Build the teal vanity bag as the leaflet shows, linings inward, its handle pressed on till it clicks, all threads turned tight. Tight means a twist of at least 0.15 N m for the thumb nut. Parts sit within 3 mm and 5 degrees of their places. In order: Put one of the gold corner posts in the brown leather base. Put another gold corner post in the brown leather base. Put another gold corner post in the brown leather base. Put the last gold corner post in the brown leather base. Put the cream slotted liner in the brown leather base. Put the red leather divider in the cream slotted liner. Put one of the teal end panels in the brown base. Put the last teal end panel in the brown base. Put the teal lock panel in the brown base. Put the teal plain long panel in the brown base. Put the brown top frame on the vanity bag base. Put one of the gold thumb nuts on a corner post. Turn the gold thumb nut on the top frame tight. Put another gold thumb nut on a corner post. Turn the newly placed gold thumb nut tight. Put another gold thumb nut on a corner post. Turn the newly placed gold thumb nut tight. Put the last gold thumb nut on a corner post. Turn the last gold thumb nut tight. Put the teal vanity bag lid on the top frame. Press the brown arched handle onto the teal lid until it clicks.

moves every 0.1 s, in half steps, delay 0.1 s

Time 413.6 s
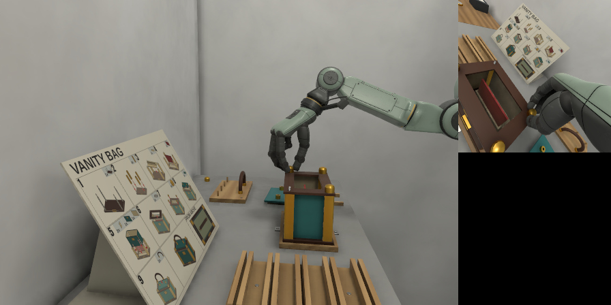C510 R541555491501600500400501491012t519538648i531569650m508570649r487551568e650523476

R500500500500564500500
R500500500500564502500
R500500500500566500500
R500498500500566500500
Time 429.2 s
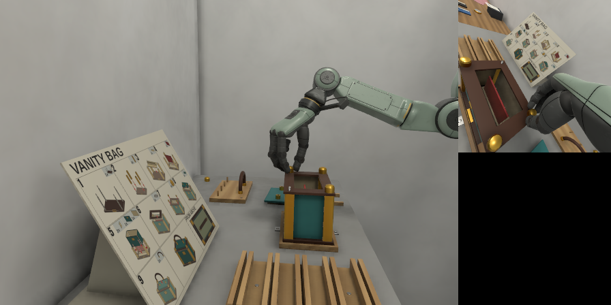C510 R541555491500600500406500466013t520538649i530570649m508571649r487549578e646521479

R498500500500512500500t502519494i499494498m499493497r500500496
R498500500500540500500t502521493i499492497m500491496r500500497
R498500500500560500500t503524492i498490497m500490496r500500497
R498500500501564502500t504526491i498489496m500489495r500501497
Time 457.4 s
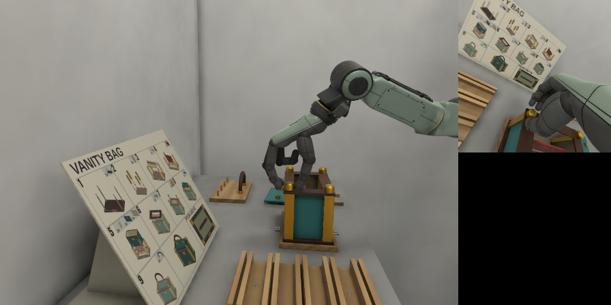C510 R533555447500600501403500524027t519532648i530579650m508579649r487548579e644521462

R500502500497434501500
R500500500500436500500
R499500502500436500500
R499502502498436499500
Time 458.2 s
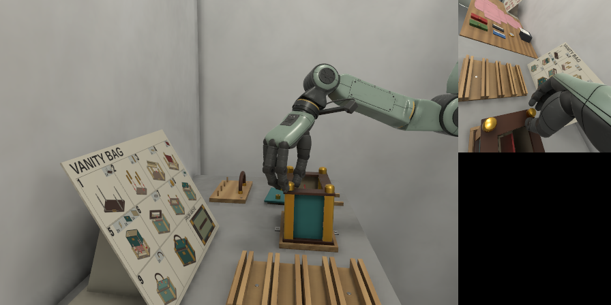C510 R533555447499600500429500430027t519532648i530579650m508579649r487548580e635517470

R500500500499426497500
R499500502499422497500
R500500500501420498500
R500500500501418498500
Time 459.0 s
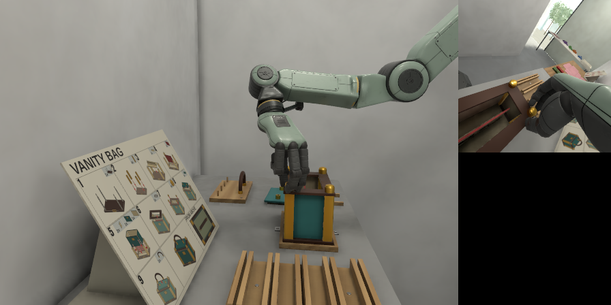C510 R533555447500600500532500405027t520533648i530579650m508579649r487548580e606498472

hold
R502498501500500500500
hold
Rt500502500i500498500m500498500
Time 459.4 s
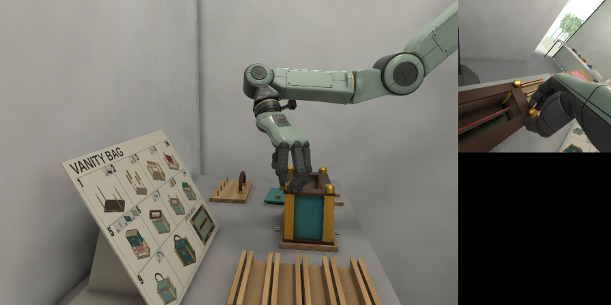C510 R533555447500600500540500408027t520533648i530579650m508579649r487548580e602494471

Rt500504500i500496500m500496500
Ri500496500
R500500500t500504500i500495500m500496500
Rt500503500i500495500m500496500
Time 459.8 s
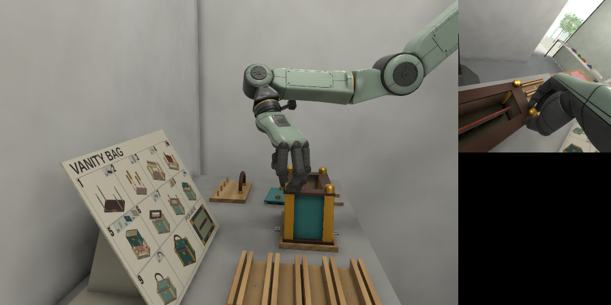C510 R533555447500600500539500408019t520537648i530574650m508575649r487548580e602494471

Rt500503500i500495500m500496500
Rt500501500i500501500m500496500
Rt500498500m500496500
Rt500502500i500496499m500500499
Rt500509498i499493499m500498499r500500498
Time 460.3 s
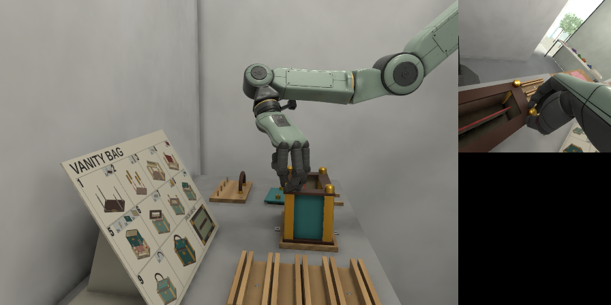C510 R533555447500600500539500408016t520537649i531574650m508571650r487548580e602494471

Rt500508498r500500496
Rt500508498m500496499
R500500500500512500500t501509497i499493497m500496498r500500496
R499502502500540500500t501510497m500495498r500500497
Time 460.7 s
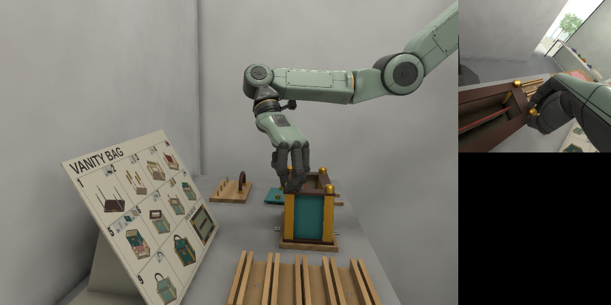C510 R533555447500600500538500408014t519539648i531572651m508571650r487548576e603495472

R499500502500564500500t501511497r500500497
R500500500500574500500t502512497i498492498r500501497
R500500500500580500500t502513496i498491497m499494497r500501497
R500500500499582502500t502515496r500501497
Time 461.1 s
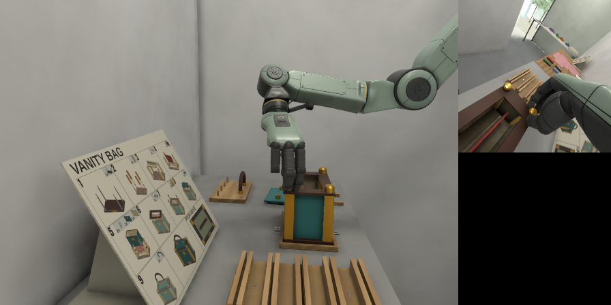C510 R533555447501600500498500400013t519539648i531572650m508571649r487549572e613504473

R500500500501578503500r500501497
R500500500502576501500i498491497
R498500499500574500500r500501498
R498500499499570502500
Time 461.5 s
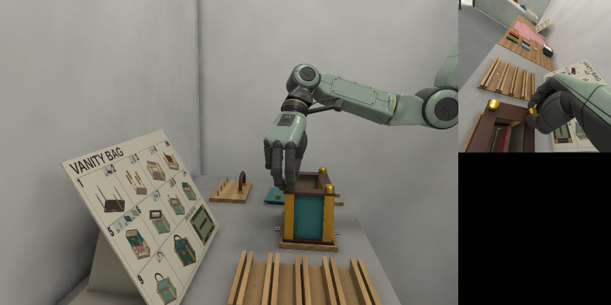C510 R533555447501600500441501419012t519540648i531572650m507570649r487550569e631515471

R498500499499568502500
R498500499500566500500
R498500499502564501500
R498500499502564501500
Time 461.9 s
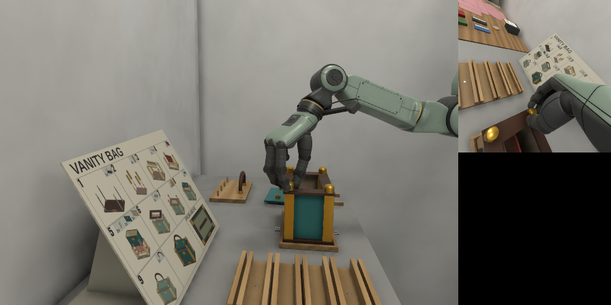C510 R533555447500600499408500461012t519539648i531571650m507570649r487551568e642520468

R498500499500564500500
R498500499500564500500
R498500499502564501500
R498500499503564499500
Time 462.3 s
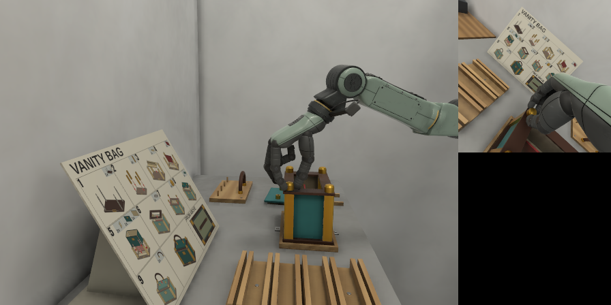C510 R533555447500600499401500515012t519539648i531571650m507570649r487551568e645521463

R497500501501566498500
R497500501501570498500
R497500501501572498500t503516495m500496499r500501500
R497500501501574498500
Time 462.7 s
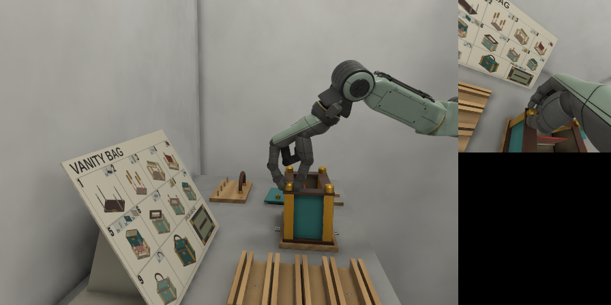C510 R533555447499600499422500563012t519539648i530571650m507570649r487551568e638518457

R497500501501580498500
R500500500501582498500
R499500502502582496500
R499500502500578496500
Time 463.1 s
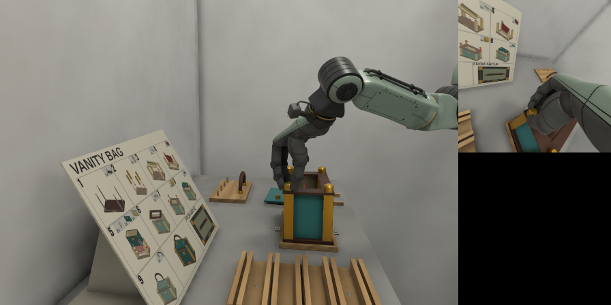C510 R533555447498600500471500596012t519539648i530571650m507570649r487552568e624509449

R499500502499552497500
R499498502501520498500
hold
hold
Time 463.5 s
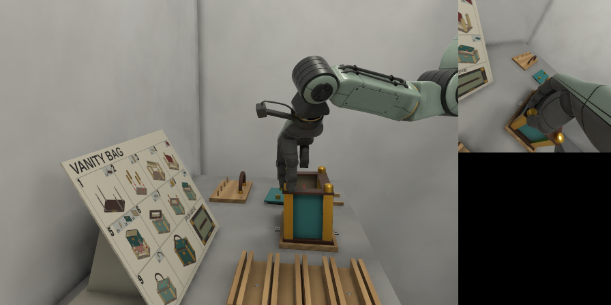C510 R533555447499600500502500600012t518539648i530571650m507570649r487552568e617504447

R501500503499498497500t504514496i499492498m500497499
R499500502499496497500t502506498i500497499m500498499
R499500502499494497500t500499500i500501500m500501500
R501500503499492497500
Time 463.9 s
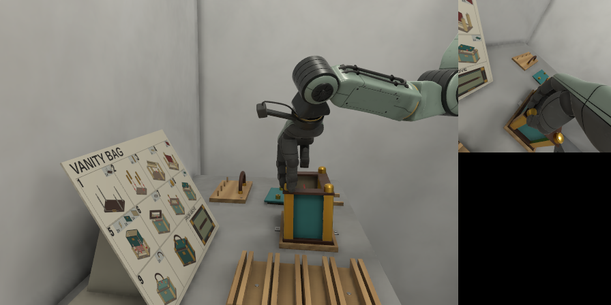C510 R533555447499600500501500600013t518539648i531571650m507570649r487552568e618504447

R502500501501490498500m500501500
R502502501501482498500t501501500i500502500m500501500
R500502500499458497500t501499500i500503500m500502500
R500500500498434499500t501496500i500507500m500507500r500499502
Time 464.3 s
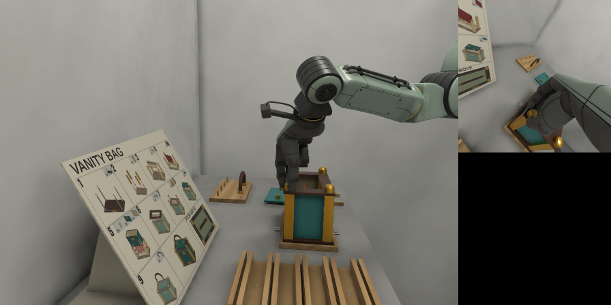C510 R533555447500600500487500599017t518536649i531572650m507572649r487552568e622508449

R504500502500422500500t501495499m500507500r500498506
R504500502500420500500t501497499r500499506
R502502501500420500500t501500500m501502500r500499507
R500502500499424502500r500499506
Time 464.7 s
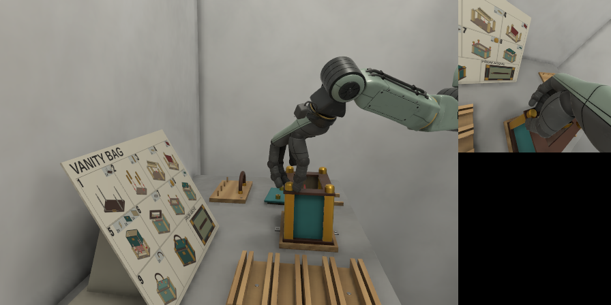C510 R533555447500600500434500575028t519532648i531579650m507579650r487550573e637517456

R500502500499428502500r500498505
R500500500500432500500t500501500r500499503
R502500501498434499500
R502502501498434499500
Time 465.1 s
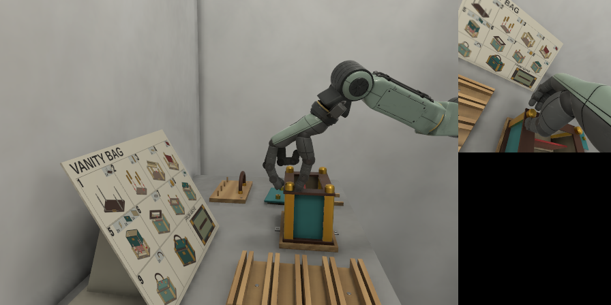C510 R533555447500600501405500530027t520533649i531579650m508579649r487548579e644521462

R500502500497436501500
R500500500497436501500
R500500500498436499500
R499500502498436499500
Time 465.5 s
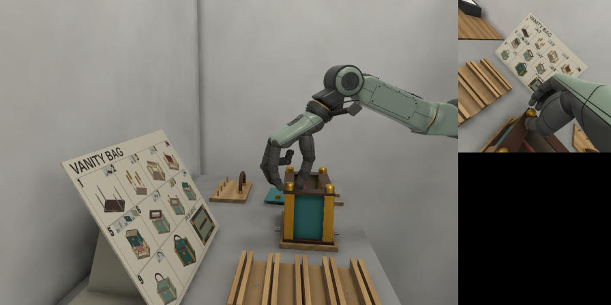C510 R533555447500600500401500487027t520533649i531579650m508579649r487548579e645521466

R499500502498434499500
R500502500498432499500
R500502500500432500500
R500500500500428500500
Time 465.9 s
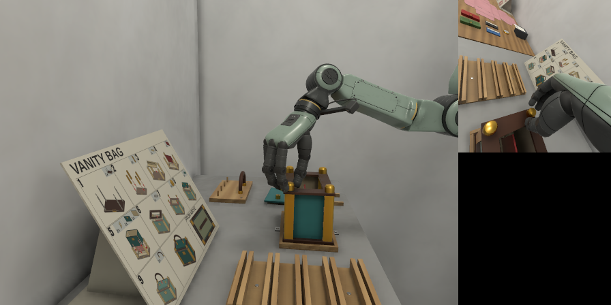C510 R533555447500600500420500440027t520533649i531579650m508579649r487548579e638519469

R500500500499424497500
R499500502499422497500
R499500502499420497500
R500500500499418497500
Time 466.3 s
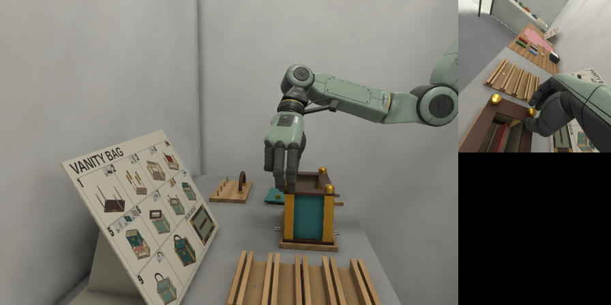C510 R533555447499600500473500404027t520533648i531579650m508579649r487548579e619508473

R500498500501420498500
R500498500501424498500
R501498498501438498500
R503498499501468498500
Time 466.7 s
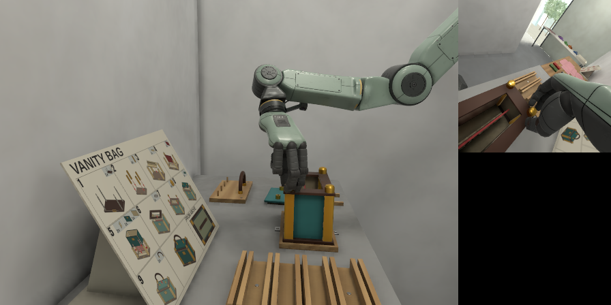C510 R533555447499600500532500405027t520533648i531579650m508579649r487548579e603495472

hold
hold
R499500502500500500500
hold
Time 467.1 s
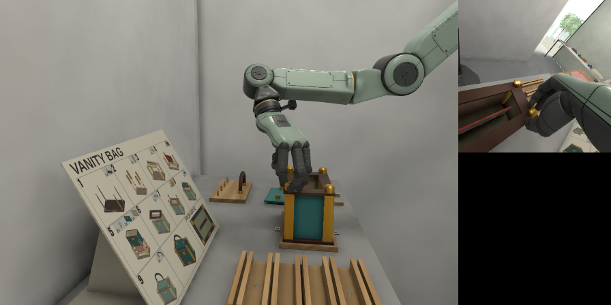C510 R533555447500600500539500408027t520533648i531579650m508579649r487548579e602494471

hold
Rt500502500i500497500m500498500
Rt500504500i500495500m500496500
Rm500496500
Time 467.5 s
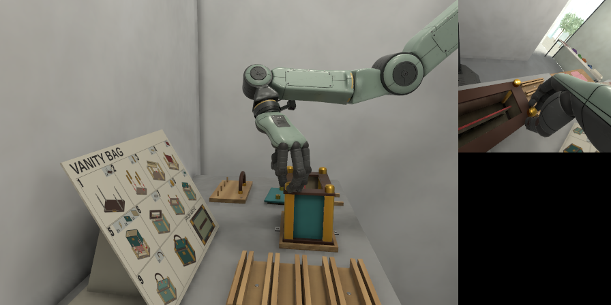C510 R533555447500600500540500408026t520534648i531578650m508579649r487548579e602494471

Rt500504500i500495500m500496500
Rt500503500i500495500m500496500
Rt499503500i500497500m500496500
Rt499501500i500500499m500496500
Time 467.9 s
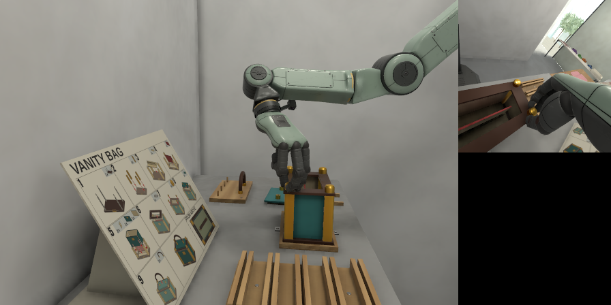C510 R533555447500600500540500408016t520538649i531573650m508573650r487548579e602494471

Rt500501500i500497499m499500500
R500500500t501507498i499494499m499498499r500500498
Rt501512496i499492498m500496497r500500496
R500500500500512500500t501508497i499494498m500497498
R500500500500540500500t501509498i499494498m500497499r500500496
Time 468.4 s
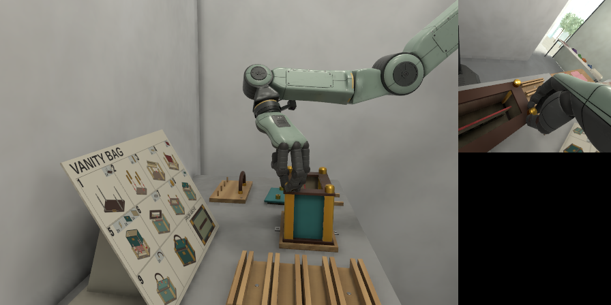C510 R533555447500600500538500408012t520540648i531571650m508571649r487548577e602494471

R500498500500564500500t501510497m500497499r500500497
R500498500499574502500t502511497i498494498m500496499r500500497
R500498500499580502500t502513496i498492497m500495498r500501497
R498498499500582500500t502514496r500501497
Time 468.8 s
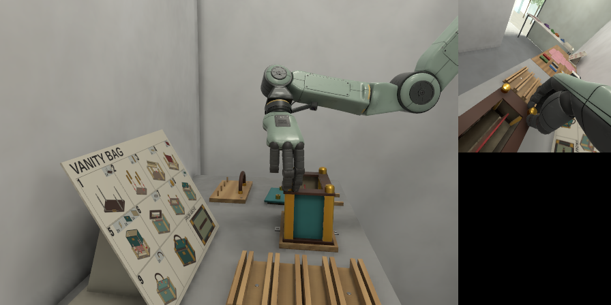C510 R533555447500600500490500400012t519540648i531571650m508571649r487548573e614505473

R498498499500580500500i498491497r500501497
R498498499499576502500m500495498r500501497
R498498499501574503500
R498498499502570501500
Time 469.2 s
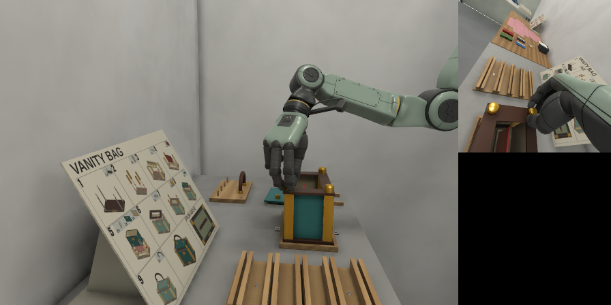C510 R533555447500600500435500424012t519540648i531571650m508571649r487550569e631515472

R500498500500566500500r500502499
R498498499500566500500
R498498499502566501500
R498498499501564503500
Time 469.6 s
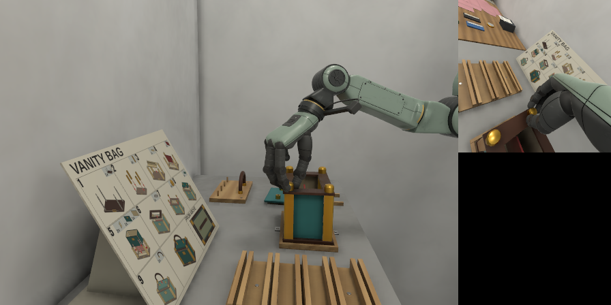C510 R533555447501600500404501472012t519540648i531570650m508571649r487552567e643521467

R500498500499564502500
R500498500500564500500
R497498501503564499500t503515496
R497498501503564499500
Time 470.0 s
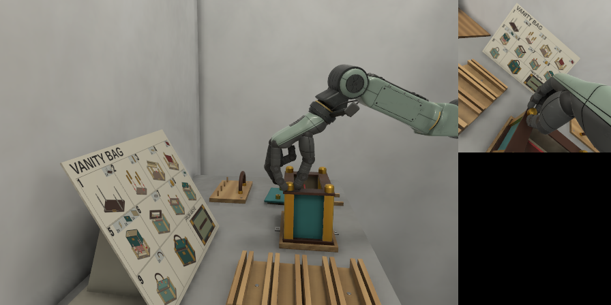C510 R533555447500600500402500521012t519540648i531570650m508571649r487552567e645521463

R497498501500566500500
R497498501500570500500
R499500502501572498500
R499500502501576498500t504516495i499493498
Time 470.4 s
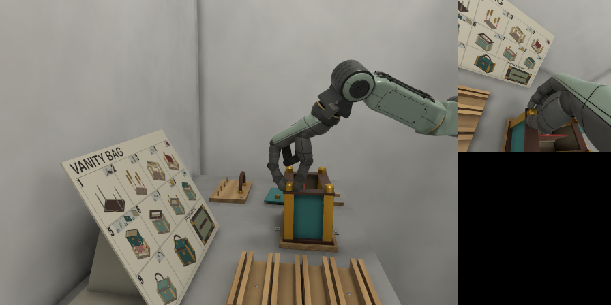C510 R533555447499600499422500562012t519539648i531570650m508571649r487552567e641519459

R497498501502580496500
R499498502502582496500
R499498502501582498500
R499498502501578498500
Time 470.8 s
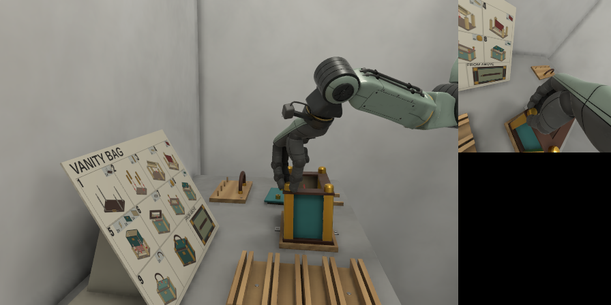C510 R533555447498600499479500598011t519540648i531570650m508571649r487552567e624509449

R501498503502552496500
hold
R501498503499504497500
Rt505516495m499495498
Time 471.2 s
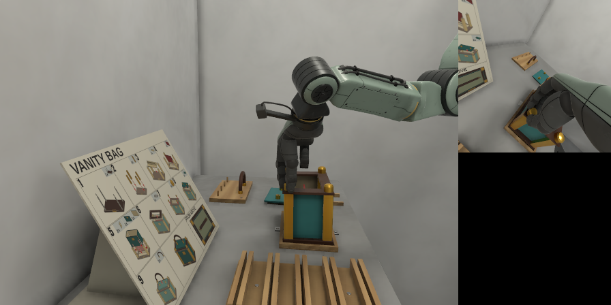C510 R533555447499600500502500600011t519540648i531570650m508571649r487552567e618504447

Rt504514496i498494498m499496498
R501498503t502506498i499497499m500498499
R501498503499496497500t499500500i501500500m501500500
R501498503499494497500t500499500i500501500m501501500
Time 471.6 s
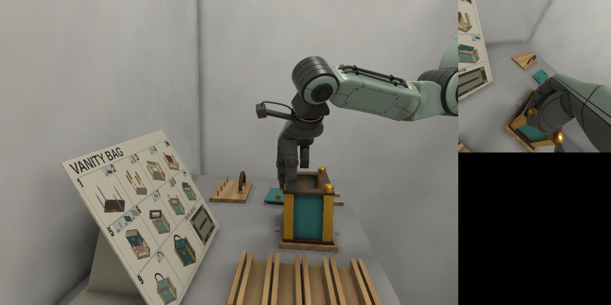C510 R533555447499600500502500600013t519539648i531570650m508571649r487552567e617504447

R501498503501492498500i500501500m500501500
R501500503501490498500t501500500i500502500m500501500
R502502501499486497500t501500500i500503500m500502500
R502502501499464497500t501496499i500507500m500507500r500499502
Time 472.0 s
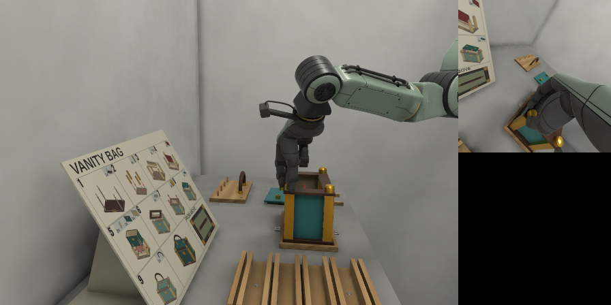C510 R533555447499600500493500600018t519536649i531572650m508573649r487552567e620506448

R502500501501436498500i500507500r500497507
R502500501500422500500t500496499r500497508
R502500501499420502500t500499500r500498508
R503502499500422500500t500501501r500499505
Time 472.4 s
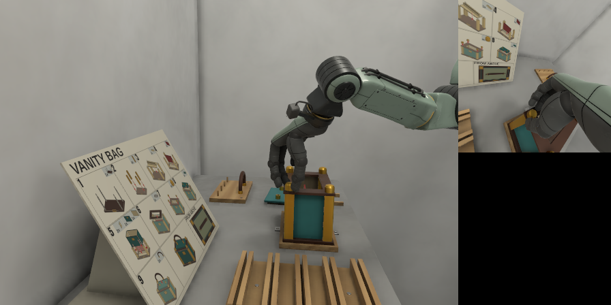C510 R533555447500600500442500582028t519532648i531579650m508579649r487549576e633515454

R502502501500424500500i499500500r500500504
R500502500499426502500r500500502
R502502501499428502500
R502500501500432500500
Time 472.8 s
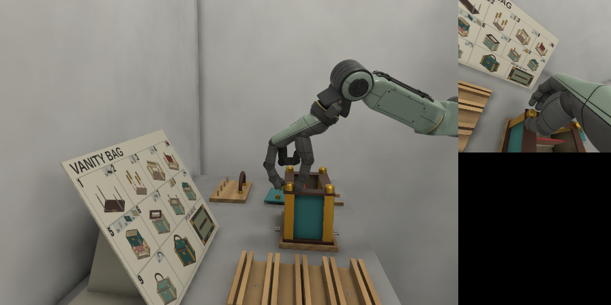C510 R533555447500600501407500537027t519533649i530579650m508579649r487548579e643520461

R500500500498434499500
R500502500498436499500
R499502502497436501500
R500502500497436501500
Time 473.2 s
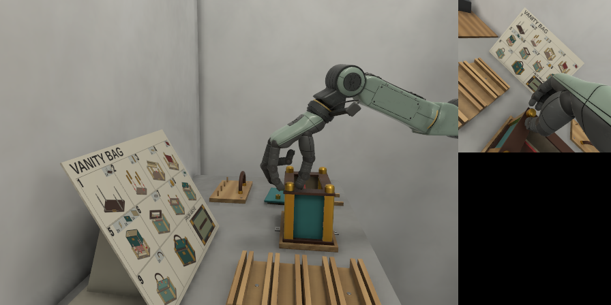C510 R533555447500600501400500494027t519533649i530579650m508579649r487548579e645521464

R500500500498436499500
R499500502498434499500
R499500502498432499500
R500502500499432497500
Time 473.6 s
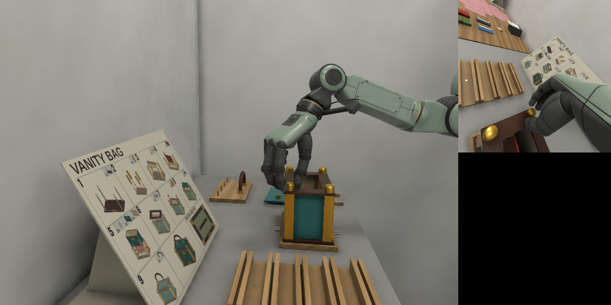C510 R533555447499600500416500446027t519533649i530579650m508579649r487548579e640520468

R500500500501430498500
R500500500500426500500
R502500501499422497500
R502500501499418497500
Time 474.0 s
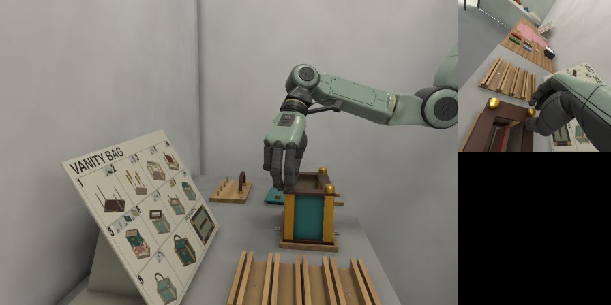C510 R533555447499600501457500410027t520533649i530579650m508579649r487548579e628514472

R499500502499418497500
R499500502499422497500
R500500500501424498500
R501498498501434498500
